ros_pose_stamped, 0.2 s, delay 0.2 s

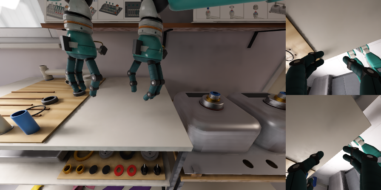R 460 5 132, -15 14 -98, -71 -70 1, 49, tips 0 -34 145, 12 32 146, -12 32 146. L 459 173 141, -17 10 -98, -50 -87 -1, 47, tips 0 33 145, 12 -32 146, -12 -32 146. Base. Head 0 30. Camera 198 0 269, 87 0 -50, 0 -100 0
right_pose: {position: {x: 0.4599, y: 0.0046, z: 0.1319}, orientation: {x: -0.918, y: 0.383, z: 0.099, w: 0.037}}
right_gripper: {position: 0.0486}
right_thumb: {thumb_x: 0.0000, thumb_y: -0.0336, thumb_z: 0.1453}
right_index: {index_x: 0.0115, index_y: 0.0321, index_z: 0.1463}
right_middle: {middle_x: -0.0115, middle_y: 0.0321, middle_z: 0.1463}
left_pose: {position: {x: 0.4589, y: 0.1734, z: 0.1405}, orientation: {x: -0.961, y: 0.256, z: 0.096, w: 0.028}}
left_gripper: {position: 0.0475}
left_thumb: {thumb_x: 0.0000, thumb_y: 0.0328, thumb_z: 0.1452}
left_index: {index_x: 0.0115, index_y: -0.0320, index_z: 0.1465}
left_middle: {middle_x: -0.0115, middle_y: -0.0316, middle_z: 0.1462}
base: {forward: 0.0000, left: 0.0000, turn_left: 0.000}
head: {pan: 0.000, tilt: 0.522}

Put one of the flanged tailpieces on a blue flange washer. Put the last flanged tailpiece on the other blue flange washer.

right_pose: {position: {x: 0.4599, y: 0.0048, z: 0.1319}, orientation: {x: -0.918, y: 0.383, z: 0.099, w: 0.037}}
right_thumb: {thumb_x: 0.0000, thumb_y: -0.0328, thumb_z: 0.1450}
right_index: {index_x: 0.0115, index_y: 0.0325, index_z: 0.1465}
right_middle: {middle_x: -0.0115, middle_y: 0.0325, middle_z: 0.1464}
left_pose: {position: {x: 0.4590, y: 0.1735, z: 0.1404}, orientation: {x: -0.961, y: 0.256, z: 0.096, w: 0.028}}
left_gripper: {position: 0.0484}
left_thumb: {thumb_x: 0.0000, thumb_y: 0.0330, thumb_z: 0.1449}
left_index: {index_x: 0.0115, index_y: -0.0323, index_z: 0.1465}
left_middle: {middle_x: -0.0115, middle_y: -0.0320, middle_z: 0.1463}
base: {forward: -0.0071, left: 0.0715, turn_left: 0.000}
